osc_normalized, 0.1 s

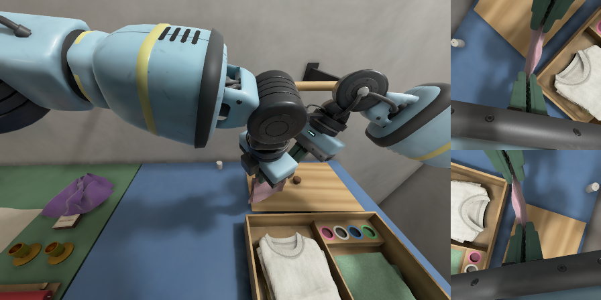R 502 -159 206, -2 41 -91, 85 48 20, 3. L 463 -86 207, 29 -13 -95, -85 -49 -20, 3. Base. Head 0 38. Camera 215 0 482, 79 0 -61, 0 -100 0

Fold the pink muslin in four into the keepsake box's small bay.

[0.000, 0.000, 0.000, 0.000, 0.000, 0.000, 0.95, 0.000, 0.000, 0.000, 0.000, 0.000, 0.000, 0.89, 0.000, 0.000, -0.081, 0.000, 0.000]
